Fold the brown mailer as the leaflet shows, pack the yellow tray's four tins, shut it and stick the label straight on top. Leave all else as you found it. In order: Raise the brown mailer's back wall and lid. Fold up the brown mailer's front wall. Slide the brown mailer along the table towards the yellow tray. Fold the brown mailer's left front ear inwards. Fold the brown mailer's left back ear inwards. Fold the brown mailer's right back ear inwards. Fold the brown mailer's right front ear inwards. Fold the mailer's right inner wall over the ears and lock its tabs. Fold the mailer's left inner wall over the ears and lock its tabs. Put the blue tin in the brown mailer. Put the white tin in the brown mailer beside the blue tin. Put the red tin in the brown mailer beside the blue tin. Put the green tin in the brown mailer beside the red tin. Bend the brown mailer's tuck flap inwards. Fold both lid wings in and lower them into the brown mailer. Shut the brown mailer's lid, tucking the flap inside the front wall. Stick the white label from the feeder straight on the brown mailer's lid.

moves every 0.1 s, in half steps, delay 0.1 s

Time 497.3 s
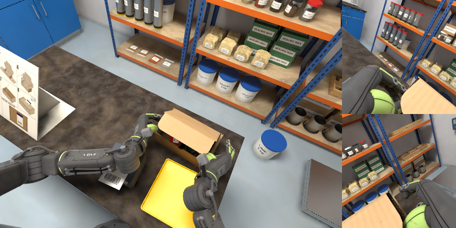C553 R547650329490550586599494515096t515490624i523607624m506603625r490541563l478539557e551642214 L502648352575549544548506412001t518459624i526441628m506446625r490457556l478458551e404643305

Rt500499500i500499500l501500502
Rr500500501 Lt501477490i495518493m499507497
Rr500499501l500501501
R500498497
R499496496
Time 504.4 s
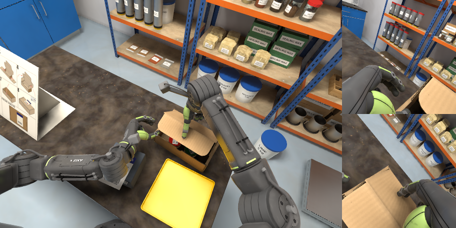C553 R524637342491594468524534591094t516492623i523597627m506605625r490540566l479539560e555599268 L495647345575550543547505412031t516476624i524430626m507430625r490460566l479461559e397645303

Rt500502501
R502504496504500499500t499507502m500491500 L491492503
R500512492517500495500t499506501i500498499m500488500 L467474512500506503500e464480523
R497520486528502492500t499504501i500500499m500494500 L447460520498510507500e441466534
R496524484534502489500i500500499m500495501 L449458522498514510500e441460534
R497524486536500491500i500498499 L460466519497518514500e447458531
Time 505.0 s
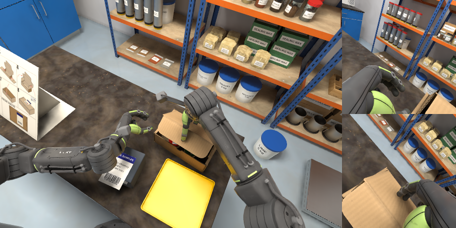C553 R523640341494598481526519595087t516494624i523596626m506596625r490540566l479539560e558603264 L487642348576553539542506410031t516476624i524430626m507430625r490460566l479461559e390641306

R500526489536500491500t499511501i500498500m500495500l500500499 L468470519497524520500e450450534
R503526489537500489500r500500499l500500498 L474472519495528521500e451442539
R502526490537500489500t499512502i500499501m500497500r500500498 L478474521497528523500e455438537
R502526490534500492500t499510501i500498500m500497500r500501498l501500498 L481478518495530524500
R499526490528500492500i500497500r500501498 L485480517495530524500
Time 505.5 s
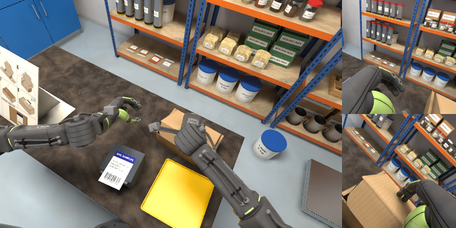C553 R523647339503599513526487596077t516500625i523594626m506591625r490540564l478539558e563612251 L479636353571567520518509402031t516476624i524430626m507430625r490460566l479461559e376627316

R499524490521500493500r500501498l501500498 L487482515494530522500
R500520494 L490484515494530522500
Rr500500498l500501498 L491486514497526520500
R501514499500498500500t498507500m501495500 L497492508497514511500
Rr500500498 L499496501498504504500
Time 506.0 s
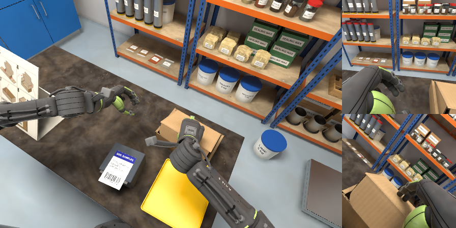C553 R523649338507596526526474593079t517500625i523595625m505593625r490541562l479540556e564617246 L476632356559581500491506401031t516476624i524430626m507430625r490460566l479461559e371613322

Rr500501498l500500499 L501498499
Rt498506501r500501498l500500498
Rt497504501i500497501m501497501
Rt497503500i500498500m501497500
Rt497503500r500500501l501500501 L501502499
Rt497506500i500497500m501496500 L503502500
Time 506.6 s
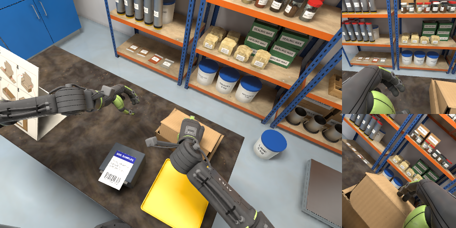C553 R523649339506596526526473593080t516499624i523596625m506593625r490542559l478540553e564617245 L476632356559581499491506401031t516476624i524430626m507430625r490460566l479461559e371613323

Rt497505501
Rt497504501i500498501m501497501
hold
Rr500499501l500500501
R501506499t498508500i500495500m501494500r500499502
R503498500493496501500l500499502
R504490502493496501500
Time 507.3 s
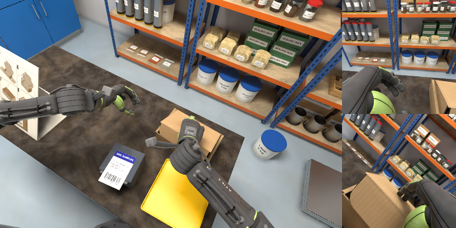C553 R523649338506596526526473593080t516499625i523596625m506593625r490541561l479540555e564617245 L476633357559581499491506401031t516476624i524430626m507430625r490460566l479461559e371613323

R506486500493496501500t497508501i501496501
R506484503
R507488504497498500500t497508500i500495501m500494500
R507496504m500496500
R504504502t498507500
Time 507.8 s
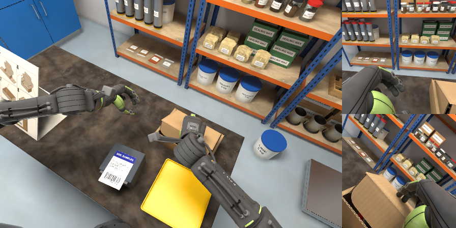C553 R524647339505598522524478595073t516503625i524593626m507589625r490541562l479539557e565614247 L476633357559581499491506401031t516476624i524430626m507430625r490460566l479461559e371613323

R500512497t499506500
R500518494500500500500
R499522493497500500500t500506500
R499522493491500503500
R499518496l500501499
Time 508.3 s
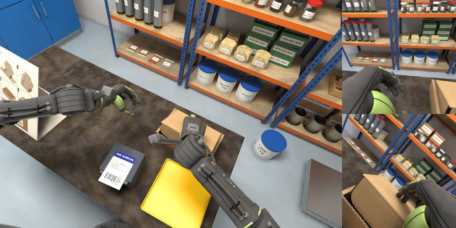C553 R524649339505597522523477594071t515504625i524591626m507588624r490541562l479539557e564615246 L476633357559581499491506401031t516476624i524430626m507430625r490460566l479461559e371613323

R501510499493500501500r500500499
hold
Rt500509500i500497500m500496501
Rt500510500i500496500r500500498l501500499
R500506497489500503500t499507501i500498500m500498501r500501499
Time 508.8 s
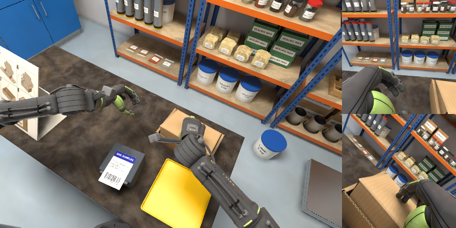C553 R524650339504598519523480595070t516504624i524590626m507588624r490541561l478540555e564615247 L476633357559581499491506401031t516476624i524430626m507430625r490460566l479461559e371613323

R497506497477498505500t499499501i500503500m500504501r500500502l500500501
R497504497469498508500t499492500i500508500m500509501r500499505l500500503e495474532
R496504498466498508500t499490500i500509500m500511501 L500498497
R496504498467498506500t499492499i500508499m500510500r500500502
R494504497469500508500i500503499m500508500r500500501l500500501
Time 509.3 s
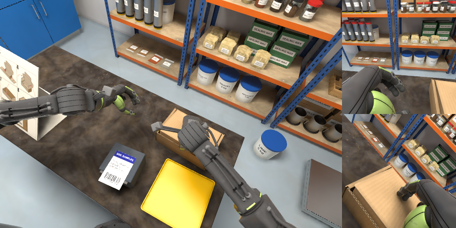C553 R523650338500600498523502597085t515497625i524598626m506595625r490540565l478540558e563611252 L476633357559581499491506401031t516476624i524430626m507430625r490460566l479461559e371613323

R496506498469500508500i500500499
R497508500469500508500i500499500
R497508500477498505500l500499501
hold
hold
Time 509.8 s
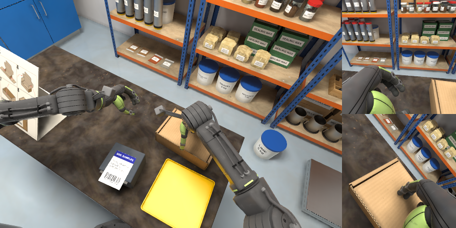C553 R523650338495597477522524595089t515495624i524599625m505600624r490540566l478540559e559607260 L476633357559581499491506401031t516476624i524430626m507430625r490460566l479461559e371613323

R499486493499500501500m501502501l501500501
R502462490503500500500
R514446486508498500500m501499501
R530450474510494499500m500497500
R552462459510492499500e548482446
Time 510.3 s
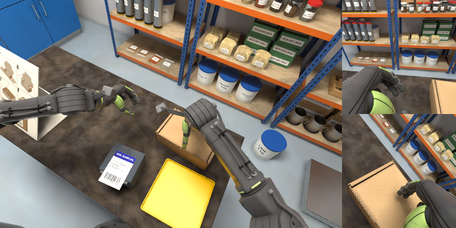C553 R525643336495598481521520596090t515495624i524599625m507601626r490540566l479539560e561605259 L476633357559581499491505401031t516476624i524430626m507430625r490460566l479461559e371613323

R568470449511490500500
R575472445511490500500m500499500
R573472444513490499500
R573474444511490497500
R573474444510490499500
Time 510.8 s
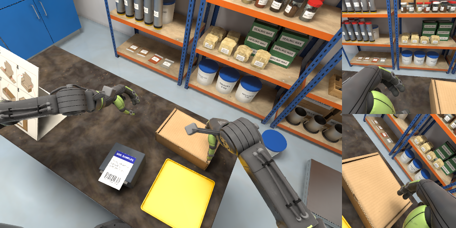C553 R545634322498600493512508599089t515495624i524599625m506599625r490540566l479539560e576600234 L476633357559581499491506401031t516476624i524430626m507430625r490460566l479461559e371613323

R573474444510490499500
R569476448510490499500
R542484466507494499500
R513494488
hold
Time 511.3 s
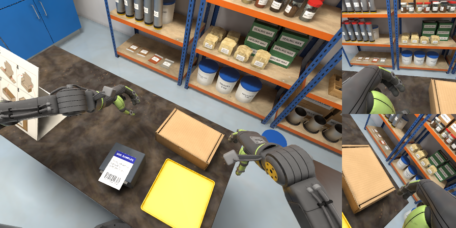C553 R559630312499600500505500600089t515495624i524599625m506599625r490540566l479539560e580596217 L477633356559581499491506401031t516476624i524430626m507430625r490460566l479461559e371613323

hold
R499498499500500500500
hold
B498499504
R499498499 B493495515
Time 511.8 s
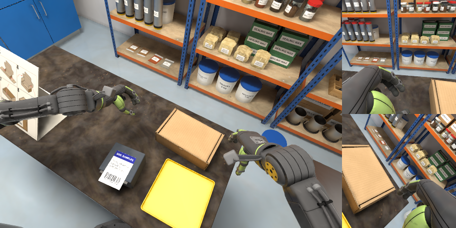C553 R558630312499600500505500600089t515495624i524599625m506599625r490540566l479539560e580596217 L476633356559581499491506401031t516476624i524430626m507430625r490460566l479461559e371613322

B485489531
B478483547
B473478559
B470475567
B468474570
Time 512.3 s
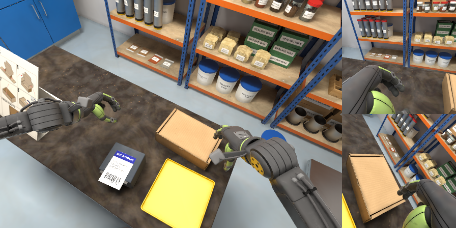C553 R547630315500600500489500599089t515495624i524599625m506599625r490540566l479539560e583596223 L458633346558581508506506400031t516476624i524430626m507430625r490460566l479461559e361613301

B469474569
B471476563
B476481553
B482486540
B489491525
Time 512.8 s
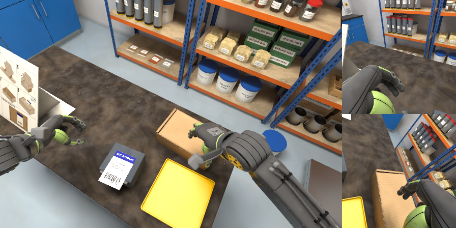C553 R530630316499600499467500594089t515495624i524599625m506599625r490540566l479539560e586597236 L437632326554581522529506404031t516476624i524430626m507430625r490460566l479461559e352613258

hold
hold
hold
hold
hold
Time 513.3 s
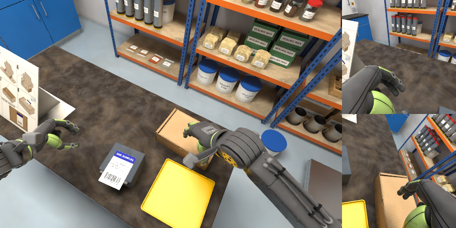C553 R527630317500600499464501593089t515495624i524599625m506599625r490540566l479539560e586597239 L434633325554581523532505405031t516476624i524430626m507430625r490460566l479461559e352613251

hold
hold
hold
hold
hold
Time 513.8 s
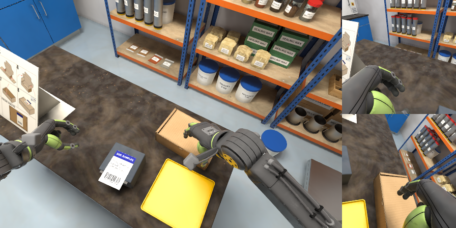C553 R528630316499600499464500593089t515495624i524599625m506599625r490540566l479539560e586597238 L434633324554581523532506405031t516476624i524430626m507430625r490460566l479461559e352613251

L540504475519508510500
L580510452536514523500
L595512438544516527500
L585510435546516526500
L565510426543518525500e535546492
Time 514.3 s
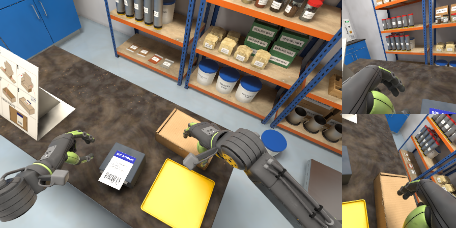C553 R528630316499600499464500593089t515495624i524599625m506599625r490540566l479539560e586597238 L449635315544581539520533408031t515476624i524430626m507430625r490460566l479461559e359621252

L544510416542516523500e520536480
L526512408540516524500e507534466
L515514405540516522500e494530455
L507526419540514522500e487524454
L504540439537514521500
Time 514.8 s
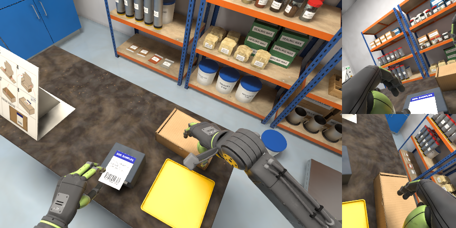C553 R528630316499600499464500593089t515495624i524599625m506599625r490540566l479539560e586596238 L458639291534568564494570429031t515476624i524430626m507430625r490460566l479461559e363633243

L501558468535514521500
L500566489532512518500
L499546498519508510500
L499516498506504504500
hold
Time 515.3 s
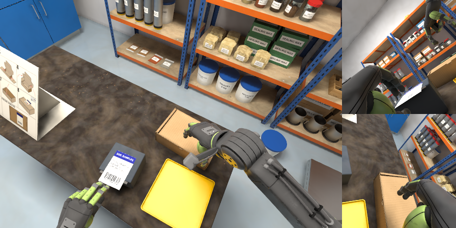C553 R528630317499600499464501593089t515495624i524599625m506599625r490540566l479539560e586597239 L459651288532558575480582446031t515476624i524430626m507430625r490460566l479461559e361635237

hold
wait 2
L497496499
L496496499
hold
hold
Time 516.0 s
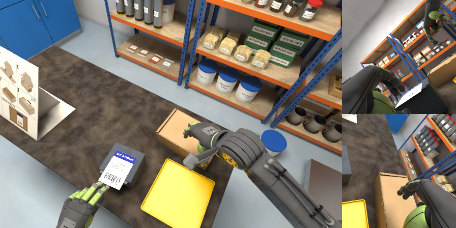C553 R528630316499600499464500593089t515495624i524599625m506599625r490540566l479539560e586597238 L458651288532558575479582446031t515476624i524430626m507430625r490460566l479461559e361635237

hold
L503500509t500498500i500502500m500501500
L510502522t500491498i499506499m500504499r500500498l500500499e511500519
L512502528t500497500i500502500m500501500r500500499l500500501e514500522
L510504528t500490498i499505499m500505499r500500498l500500499e513500519
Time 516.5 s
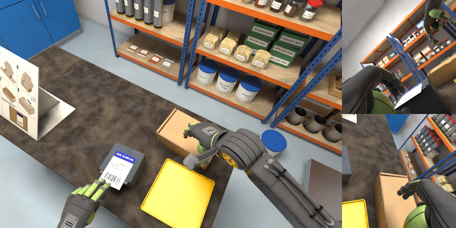C553 R528630316499600499464500593089t515495624i524599625m506599625r490540566l479539560e586597238 L460652291532558575479582446024t516472624i524433625m507432625r490460565l479461559e362635239

L510504528t499500501i500502500m500503500r500500501l500500501
L510502526t500495499i500504499m500504499r500499500l500500499
L505500515t500504501i500499501m500499501r500500501l500500501
Li500499501m500500501r500500501
Lt500503501
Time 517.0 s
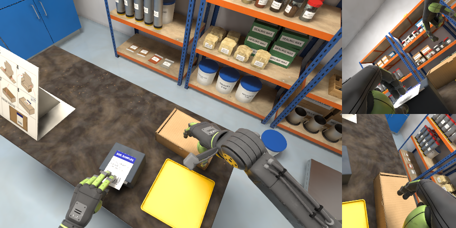C553 R528630316499600499464500593089t515495624i524599625m506599625r490540566l479539560e586597238 L462653297532558575479582446018t515469624i523436625m507435625r490459565l478461559e365635243

hold
Ll501500500
hold
hold
L499500496
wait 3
Rt500512500i500487500m500488500 Lt500495500i500507500m500506500
hold
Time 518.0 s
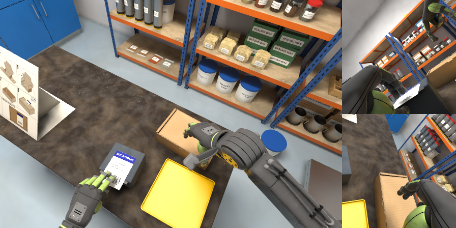C553 R528630316499600499464500593084t515497624i524596625m506597625r490540566l479539560e586597238 L462653297532558575479582446019t515470624i523436626m507436626r490460566l479461560e365635242

Rt500511500i500488500m500488500 L497498499t500495500i500507500m500506500
Rt500511500i500488500m500488500 Lt500495500i500507500m500506500
Rt500512500i500488500m500488500 Lt500496500i500507500m500506500
Rt500511500i500488500m500488500 Lt500495500i500507499m500506500
Rt500510500i500495500m500495500 Lt500495500i500504499m500505500
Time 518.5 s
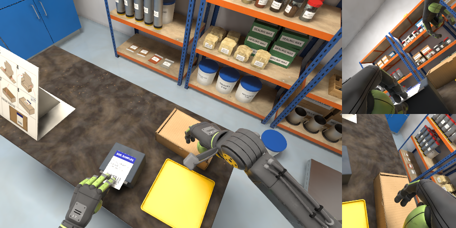C553 R528630316499600499464500593047t515515625i524577625m506578625r490540566l479539560e586597238 L462653297532558575479582446004t515464625i524445627m507445626r490460566l479461560e365635242

Rt500502500i500495500m500495500 Lt500498499i500505499m500502499
Rt500503500m500496500 Lt500493497i499506498m499504497r500500499l500500499
Rt500499500i500499500m500499500 Lt501488496i498508497m499506496r500500497l500500497
Rt501506499i500498499m500498499l500500499 Lt501485495i497509497m499507496
Rt500503500i500499500m500499500l500499500 L499502498500500500500r500500497
